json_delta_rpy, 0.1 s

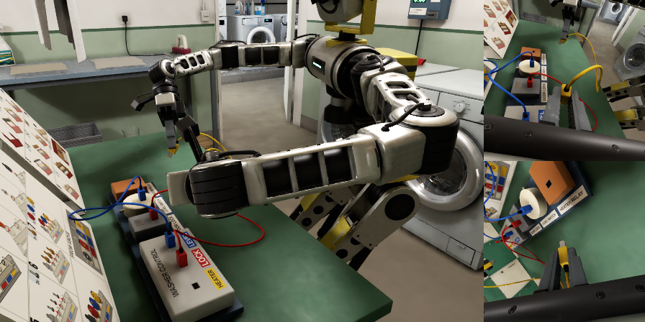R 503 77 117, -10 61 -78, 0 -79 -62, 13. L 426 394 172, 15 -90 -41, -98 -18 2, 13. Base. Camera 399 952 461, -8 -91 -41, -100 9 -1

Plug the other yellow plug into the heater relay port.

{"right": {"position": {"x": 1.9, "y": 1.8, "z": 2.3}, "rotation": {"roll": -1.3, "pitch": 4.2, "yaw": -5.0}, "grip": 0.00}, "left": {"position": {"x": -5.8, "y": 15.8, "z": -2.4}, "rotation": {"roll": 0.8, "pitch": 0.2, "yaw": 2.1}, "grip": 0.00}}
